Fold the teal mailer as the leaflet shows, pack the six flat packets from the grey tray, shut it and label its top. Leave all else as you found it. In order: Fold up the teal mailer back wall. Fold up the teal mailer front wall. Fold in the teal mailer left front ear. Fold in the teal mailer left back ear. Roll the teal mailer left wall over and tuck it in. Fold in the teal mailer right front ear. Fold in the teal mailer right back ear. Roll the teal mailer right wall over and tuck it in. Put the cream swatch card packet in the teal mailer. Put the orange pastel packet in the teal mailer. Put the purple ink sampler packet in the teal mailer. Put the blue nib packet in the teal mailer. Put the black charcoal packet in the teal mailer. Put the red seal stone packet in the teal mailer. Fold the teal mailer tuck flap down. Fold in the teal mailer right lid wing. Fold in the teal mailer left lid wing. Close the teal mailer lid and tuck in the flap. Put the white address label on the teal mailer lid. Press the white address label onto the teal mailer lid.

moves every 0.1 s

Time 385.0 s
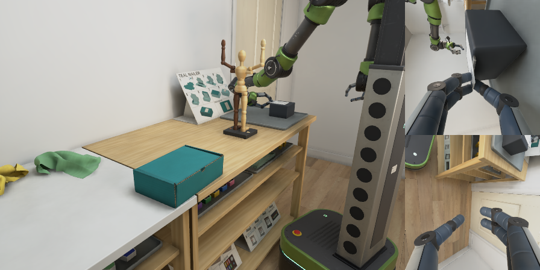C519 R722583667440574530434433533028t500477645i512522647m488522646e698549586 L599589663598515510483598513000t500506644i512492646m488495645e589531586

L499495499500500501500
L498493500501500502500
L498491500
L497488501502500503500
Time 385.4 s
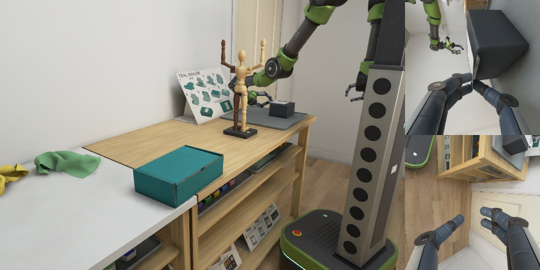C519 R722583667440574530434433533028t500477645i512522647m488522646e698549586 L599587663598517510482597514000t500506644i512493646m488494646e589532585

L498487500503500503500
L498484500503500504500t500488494m500511494
L499481500503500504500
L499477500503500504500
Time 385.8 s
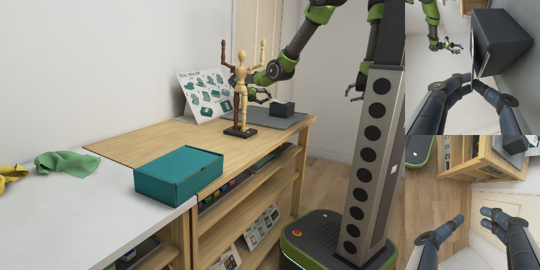C519 R722583667440574530433433533028t500477645i512522647m488522646e698549586 L598582664597521511477596517000t500506644i512493646m488494645e591534582

L500475500504500504500
L499471500503500503500
L500468500502501502500
L499463500
